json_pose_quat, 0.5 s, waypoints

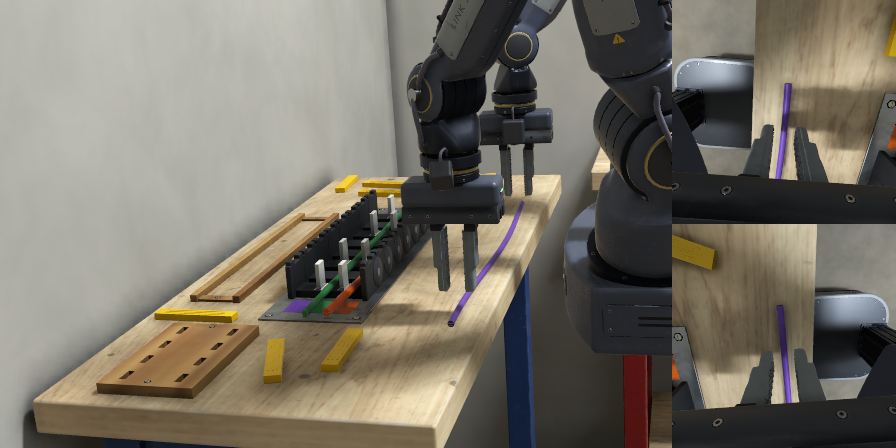R 275 -250 42, 0 0 -100, -100 -4 0, 20. L 283 214 42, 0 0 -100, 100 0 0, 20. Base. Camera 42 1360 421, 31 -92 -25, -95 -30 -8
{"right": {"position": [0.275, -0.250, 0.042], "rotation": [0.002, 0.723, -0.691, 0.000], "gripper": 0.020}, "left": {"position": [0.283, 0.214, 0.042], "rotation": [0.001, -0.708, -0.706, 0.000], "gripper": 0.020}, "base": [0.000, 0.000, 0.000]}

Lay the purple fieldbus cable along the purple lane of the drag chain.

{"right": {"position": [0.276, -0.250, 0.013], "rotation": [0.002, 0.722, -0.692, -0.001]}, "left": {"position": [0.285, 0.214, 0.012]}}
